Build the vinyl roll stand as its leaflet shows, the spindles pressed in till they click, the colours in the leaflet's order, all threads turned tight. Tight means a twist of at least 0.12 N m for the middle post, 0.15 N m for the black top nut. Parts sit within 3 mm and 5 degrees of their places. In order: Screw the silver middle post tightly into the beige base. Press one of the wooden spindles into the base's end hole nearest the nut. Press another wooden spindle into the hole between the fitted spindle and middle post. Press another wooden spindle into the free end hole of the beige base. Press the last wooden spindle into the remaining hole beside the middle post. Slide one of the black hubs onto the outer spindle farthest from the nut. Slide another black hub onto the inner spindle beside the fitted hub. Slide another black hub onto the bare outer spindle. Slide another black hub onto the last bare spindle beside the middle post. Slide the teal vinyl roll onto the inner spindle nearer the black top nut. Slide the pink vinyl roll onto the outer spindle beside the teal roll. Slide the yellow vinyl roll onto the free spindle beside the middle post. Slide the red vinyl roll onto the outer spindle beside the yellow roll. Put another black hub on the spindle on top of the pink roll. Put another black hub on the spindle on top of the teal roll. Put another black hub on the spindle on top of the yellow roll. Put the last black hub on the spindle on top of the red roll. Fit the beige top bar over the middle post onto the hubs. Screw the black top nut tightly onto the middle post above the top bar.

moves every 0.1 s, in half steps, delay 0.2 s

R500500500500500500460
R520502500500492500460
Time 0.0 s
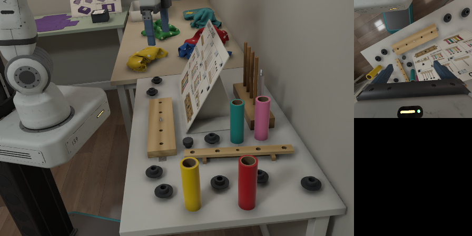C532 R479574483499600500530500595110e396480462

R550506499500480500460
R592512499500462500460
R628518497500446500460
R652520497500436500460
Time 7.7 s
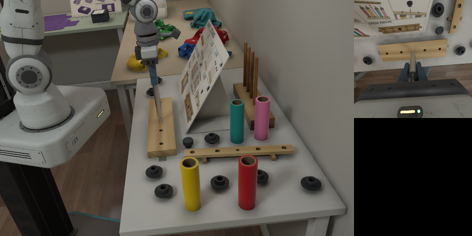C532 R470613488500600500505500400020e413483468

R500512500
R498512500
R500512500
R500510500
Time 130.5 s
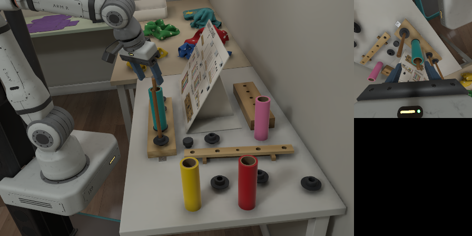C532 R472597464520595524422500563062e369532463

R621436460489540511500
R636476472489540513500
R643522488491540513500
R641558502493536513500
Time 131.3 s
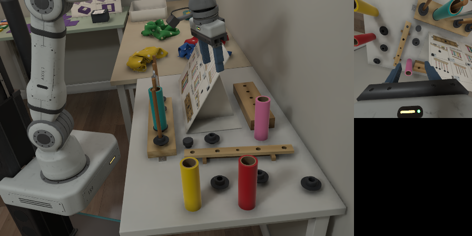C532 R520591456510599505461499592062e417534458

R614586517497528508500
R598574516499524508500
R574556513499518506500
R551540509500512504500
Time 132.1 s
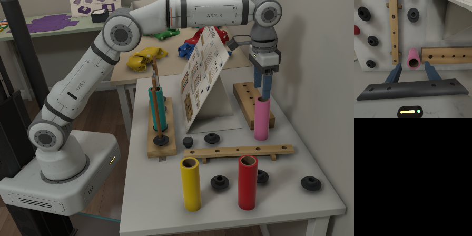C532 R552616461500600500489500599062e459559460

R500500500
hold
hold
R500534500
R500566502
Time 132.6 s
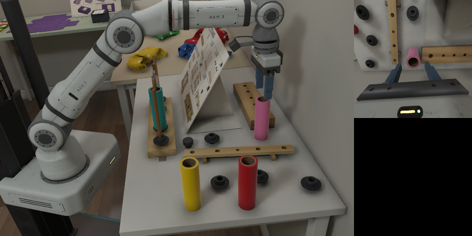C532 R553616462500600500489500599062e460560461

R500576502
R500556502500500500478
R500530500
hold
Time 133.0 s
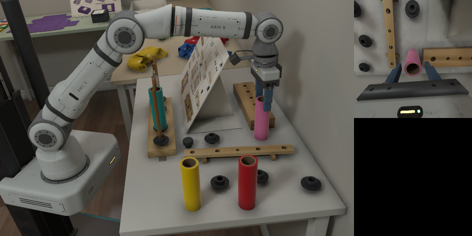C532 R553628462500600500489500599062e461561461

hold
hold
hold
R498492500
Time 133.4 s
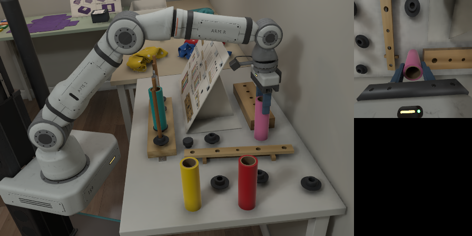C532 R553630462500600500489500599043e461561461

R494464501500500498496
R486432499
R455400496500502500500
R425386493
R399380492500502500500
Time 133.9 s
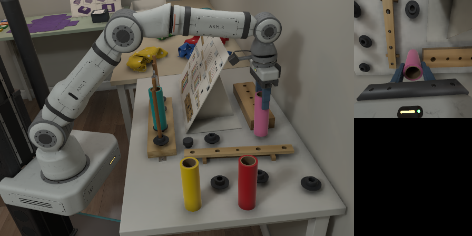C532 R552624462500600500489500599043e459559461

R389384493500502500500
R381396492
R372404491500504502500
R366412489
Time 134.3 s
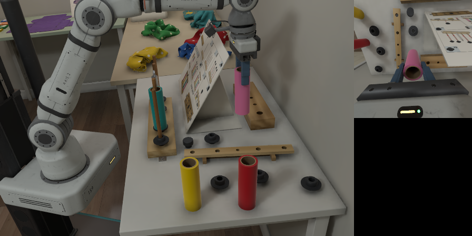C532 R535601460501600500491500600043e441545460

R362418490
R358424490500502502500
R358428490500504502500
R364434489
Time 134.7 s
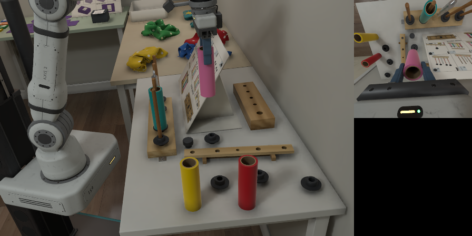C532 R509583458501600500492500600043e416534460

R378446490
R405478493498502500500
R435518496
R468568497
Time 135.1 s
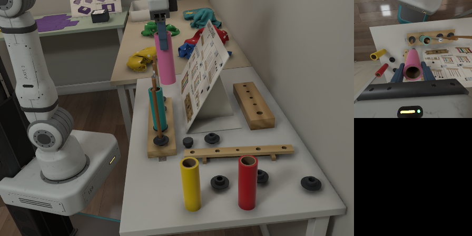C532 R482570456501600500494500600043e390530460

R490602497500500502500
R500620498
R502622500
R500616500
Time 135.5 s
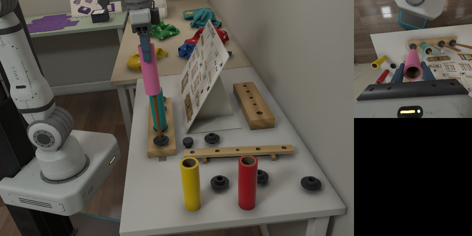C532 R473581455500600500495500600043e380530461

R500606500
R500582500
R500556500
R500532500
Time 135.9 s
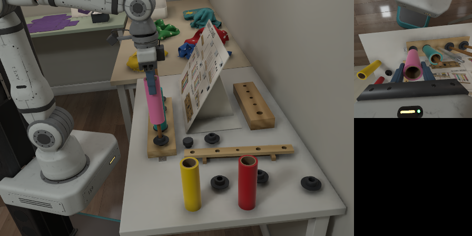C532 R473605455500600500495500600043e381530461

R500518500
R500508500
hold
hold
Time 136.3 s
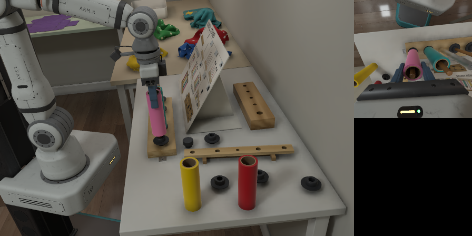C532 R473614455500600500495500600043e383530461

hold
R502508500
R502516500502500500500
R502520500
R502518500
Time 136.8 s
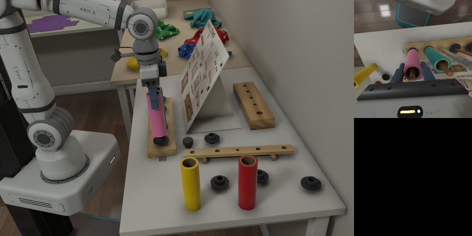C532 R473614455500600500495500600043e384530460

R500518500
R500516500500500502500
R500510500
hold
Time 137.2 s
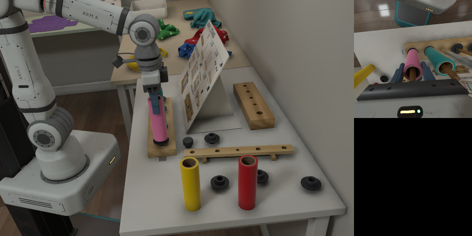C532 R473619455500600501495499600043e385530460

hold
hold
hold
R500500500500500500515
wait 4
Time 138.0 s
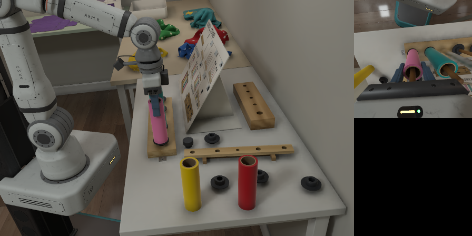C532 R473620455499600501495499600043e386530460

hold
hold
hold
R500482500
R500450500
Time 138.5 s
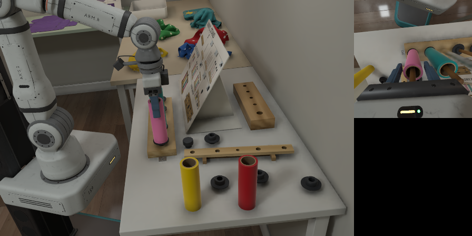C532 R473620455499600501495499600058e386530460

R500414498500500498504
R499392494
R506398475
R517422448
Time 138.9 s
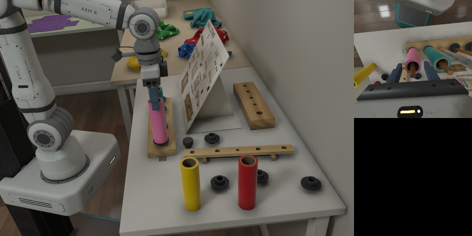C532 R474611455500600501495499600058e383530461

R530458415498500502500
R539490384
R543518367
R545542365
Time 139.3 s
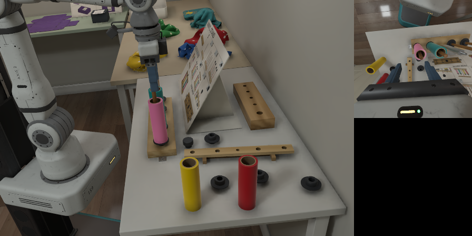C532 R477595445500600500495500600062e385530461

R543558369
R542568373
R537568384
R532562402
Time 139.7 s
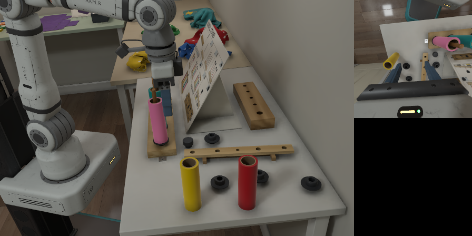C532 R486601419499600501495499600062e401531455

R525548425498502498500
R517534448
R511520467
R506510481
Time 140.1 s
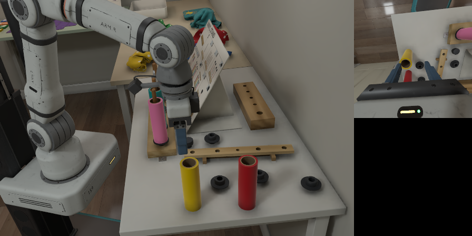C532 R493613399500600500495500600062e414534445

R503506490
hold
hold
hold
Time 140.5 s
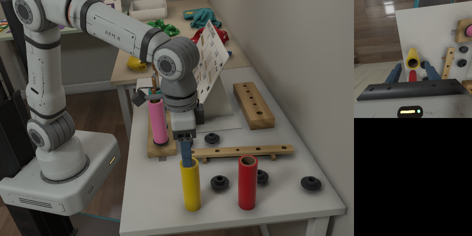C532 R494616394500600500496500600062e417536442

R504534502
R508568501
R508576501
R504556500500500500478
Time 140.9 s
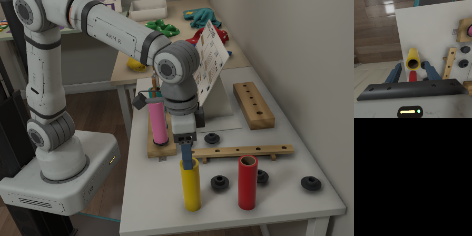C532 R495620395500600500496500600062e417536442

R498528500
hold
hold
hold
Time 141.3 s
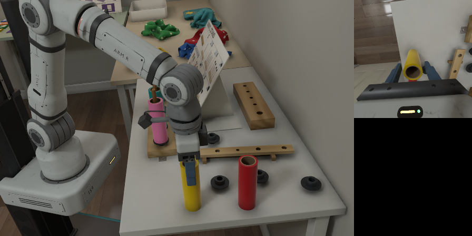C532 R495630395500600500496500600057e421538440

hold
R500494502
R501468508500500500497
R500440520
R498422557
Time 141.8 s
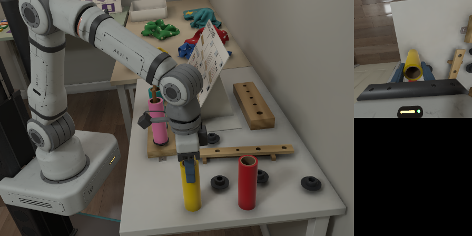C532 R495630395500600500496500600043e421538440

R497418595
R496416623
R495416631
R495418633
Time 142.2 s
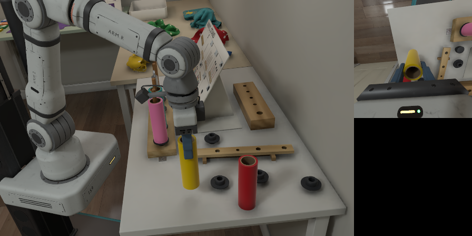C532 R495616405500600500496500600043e415534447

R495418633502498500500
R497416633
R495416635
R495418635
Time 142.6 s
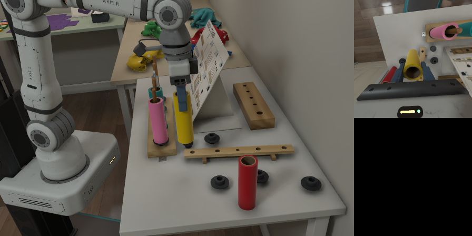C532 R494600431500600499495501600043e404531456

R491420636
R483424634
R474428637
R457436637
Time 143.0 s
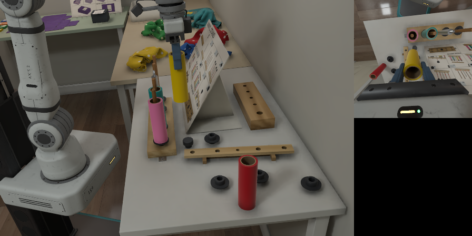C532 R492583458500600499495501600043e399530460

R445444634
R434456625
R431472609
R440506582
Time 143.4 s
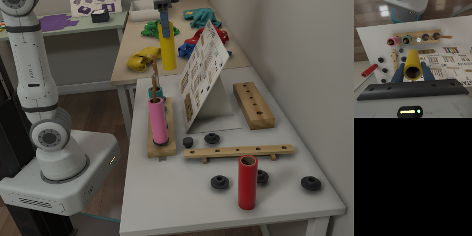C532 R484570485500600499495501600043e395530462

R457544555
R481584528
R495608511
R500620502
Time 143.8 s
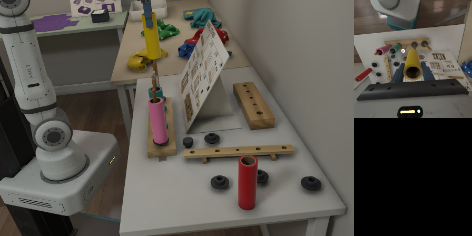C532 R471571502500600499495501600043e390530461

R500620500
R500614500
R500604500
R500580500
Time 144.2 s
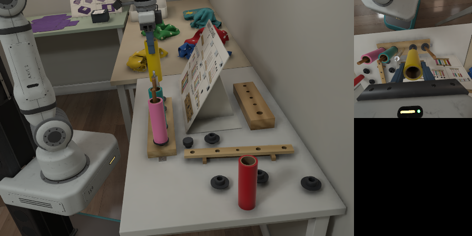C532 R471594504500600500495500600043e389530460

R500554500
R500530500
R500518500
hold
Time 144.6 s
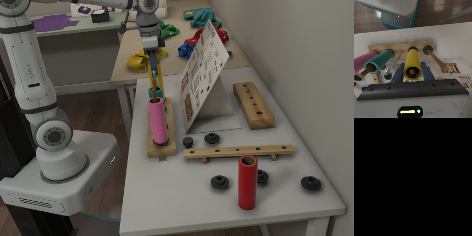C532 R471611504500600500495500600043e391530461

hold
hold
hold
hold
R500508498
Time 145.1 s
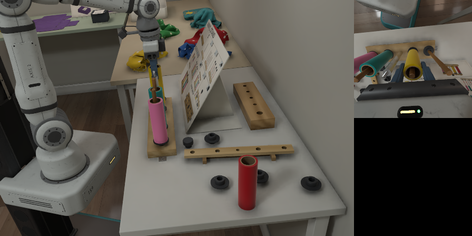C532 R471614504500600500495500600043e391530462

R500518496
R500522498
R500520500
R500518500
R500516500
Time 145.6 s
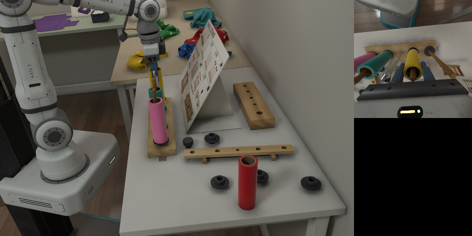C532 R471616503500600500495500600043e392530462

R500510500
hold
hold
hold
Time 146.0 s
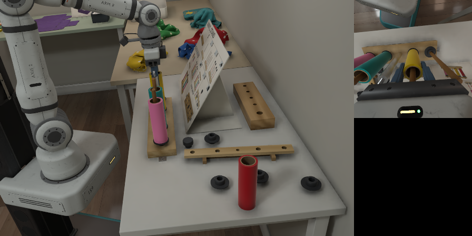C532 R471620503500600500495500600043e393530463

R498500500502500500515
hold
hold
hold
hold
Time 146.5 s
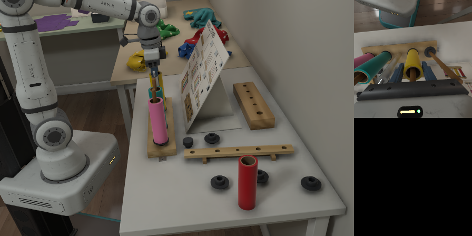C532 R470620503500600501495499600052e392530462

hold
R500480500
R500444498
R500414498
R500400500
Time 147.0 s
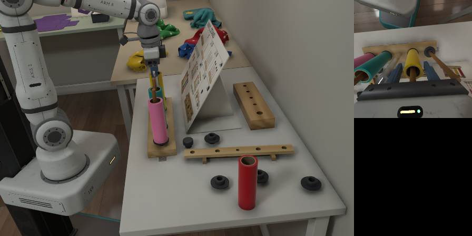C532 R470617503500600501495499600058e392530462

R503412494498500500504
R508436483
R524464455
R544480415
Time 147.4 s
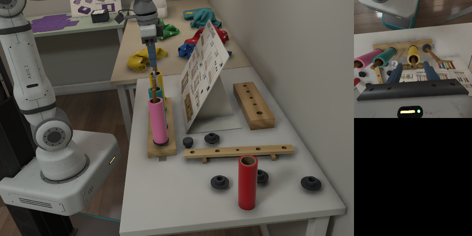C532 R471599502500600500495500600058e388530460

R560490381
R569494364
R570498360
R570500358498500500500
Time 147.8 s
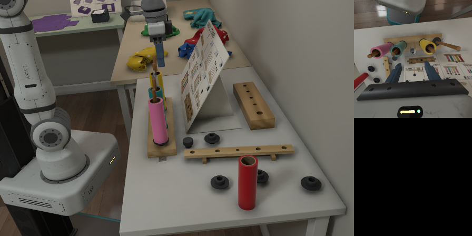C532 R480595485500600501495499600062e390530461

R572502358
R572502360
R572508360
R570514360
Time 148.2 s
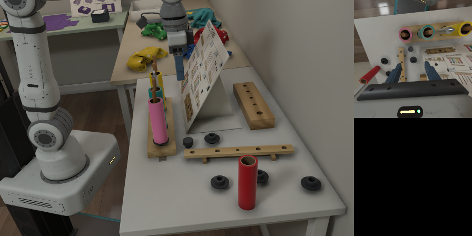C532 R495595457500600501495499600062e400531460

R572524360
R571534362
R569546364
R567558369
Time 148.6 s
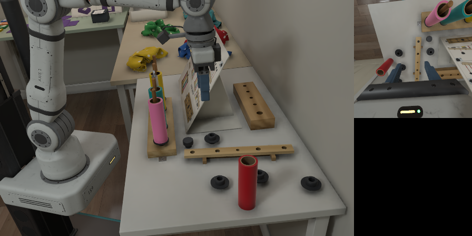C532 R510598429500600501495499600062e417534453

R564562379
R556562394
R544550417
R530538443
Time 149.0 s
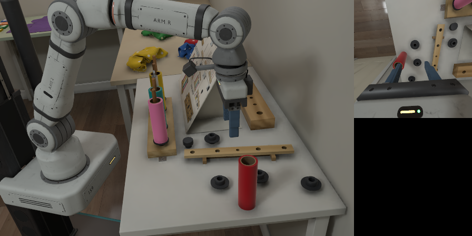C532 R523609404500600501495499600062e435544441

R519524466
R510514481
R507506489
hold
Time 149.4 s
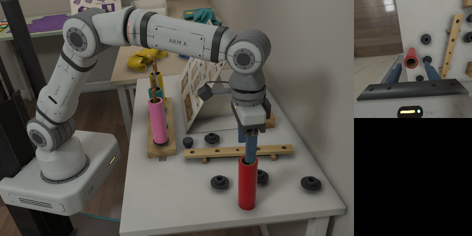C532 R528616394500600500495500600062e444551433

hold
hold
R498534500
R500566500
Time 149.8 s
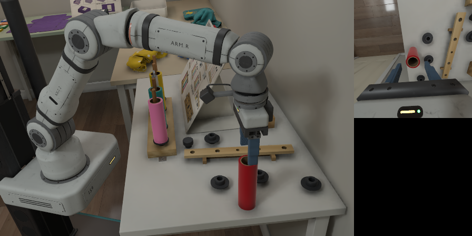C532 R529616393500600500495500600062e445552433

R500576500
R502556500500500500479
R500528500
R500510500
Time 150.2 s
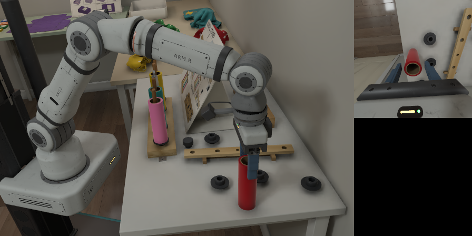C532 R529628393500600500495500600062e446553432

hold
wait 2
R498494500500500500495
R497468506
R492438517
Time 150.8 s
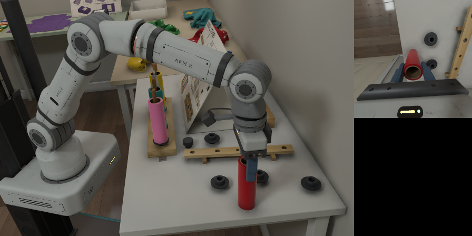C532 R529630393500600500495500600044e447554432

R479420550
R462418584
R453416609
R449414614
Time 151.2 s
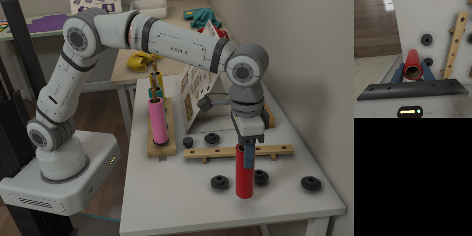C532 R527621397500600500495500600044e443550435

R447416616
R445416618
R446416620
R448418620
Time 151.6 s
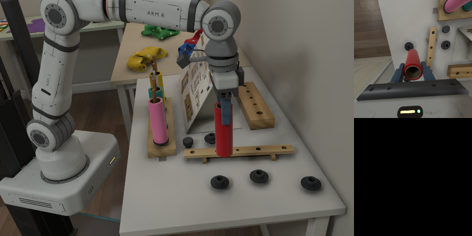C532 R517604419500600500495500600044e428539447

R448422622
R446428624
R444436628
R443442630
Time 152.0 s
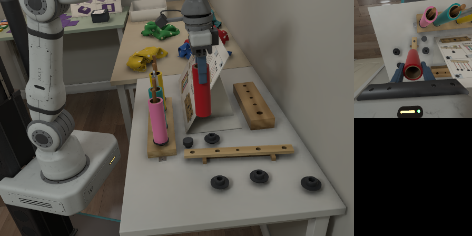C532 R506588443500600500495500600044e414533456

R441450633
R439458635
R440466639
R440472641502500500500
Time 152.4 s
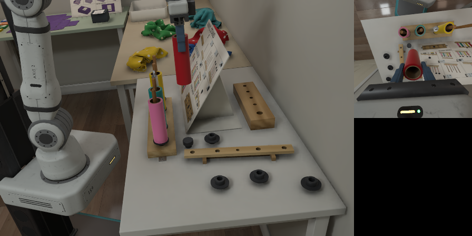C532 R494576468500600499495501600044e402531461

R442476640
R441476639
R443478632
R448488620
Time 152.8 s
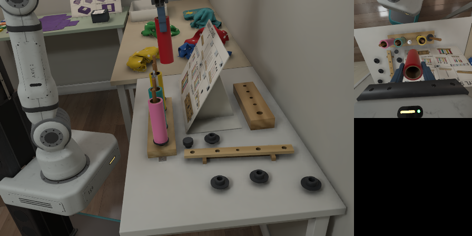C532 R481570495500600499495501600044e396530463

R463518588
R478554559
R491588529
R497608510
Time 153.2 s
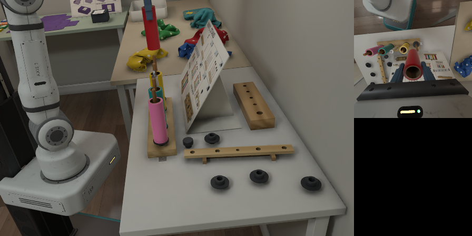C532 R471568518500600499495501600044e396530466

R500616500
R502616500
R502610502
R500602500
